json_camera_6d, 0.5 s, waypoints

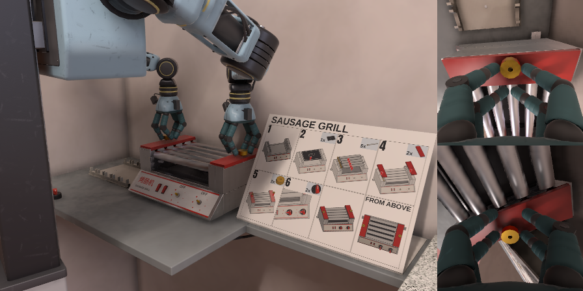R 60 9 1118, 1 97 24, 89 -12 45, 32, tips 19 -24 131, 19 24 131, -19 24 131, -19 -24 130. L -161 -33 1291, 0 97 24, 71 -17 68, 28, tips 18 23 130, 19 -22 131, -19 -9 127, -19 9 127. Base. Camera 445, -1 -97 -24
{"right": {"position": [0.060, 0.009, 1.118], "rotation": [-0.463, -0.213, 0.860, 0.886, -0.121, 0.447], "gripper": 0.032, "thumb": [0.019, -0.024, 0.131], "index": [0.019, 0.024, 0.131], "middle": [-0.019, 0.024, 0.131], "ring": [-0.019, -0.024, 0.130]}, "left": {"position": [-0.161, -0.033, 1.291], "rotation": [-0.705, -0.168, 0.689, 0.709, -0.174, 0.683], "gripper": 0.028, "thumb": [0.018, 0.023, 0.130], "index": [0.019, -0.022, 0.131], "middle": [-0.019, -0.009, 0.127], "ring": [-0.019, 0.009, 0.127]}, "base": [0.000, 0.000, 0.000]}

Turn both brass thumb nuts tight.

{"right": {"position": [0.050, 0.015, 1.097], "rotation": [-0.968, 0.071, -0.242, -0.252, -0.237, 0.938], "gripper": 0.032, "thumb": [0.019, -0.024, 0.131], "index": [0.019, 0.024, 0.131], "middle": [-0.019, 0.024, 0.131], "ring": [-0.019, -0.025, 0.131]}, "left": {"position": [-0.157, -0.038, 1.313], "rotation": [-0.900, 0.109, -0.423, -0.436, -0.215, 0.874], "gripper": 0.028, "thumb": [0.018, 0.023, 0.131], "index": [0.019, -0.023, 0.131], "middle": [-0.019, -0.022, 0.130], "ring": [-0.019, 0.022, 0.131]}, "base": [0.000, 0.000, 0.000]}
